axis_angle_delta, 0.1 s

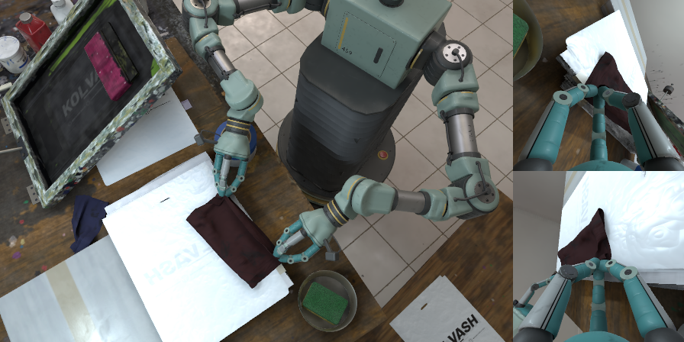R 675 -30 82, 79 36 -50, -46 -21 -87, 0, tips 0 -5 148, 2 6 147, -8 5 150. L 706 181 80, 81 -30 -50, 47 -17 87, 0, tips 0 7 147, 10 -4 146, -5 -2 147. Camera 901 269 1029, -31 -26 -91, -64 77 0

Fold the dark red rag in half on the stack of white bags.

right position: -0.1 0.0 0.0; rotation: -0.62 -0.12 -0.78 0.1; gripper: 1.3; thumb: 0.0 1.7 -0.9; index: -1.6 -1.4 -1.2; middle: 2.3 -1.4 -1.6
left position: -0.1 0.1 0.0; gripper: 0.5; thumb: 0.0 -1.5 -0.9; index: -1.7 0.9 -1.1; middle: 1.8 1.0 -1.3
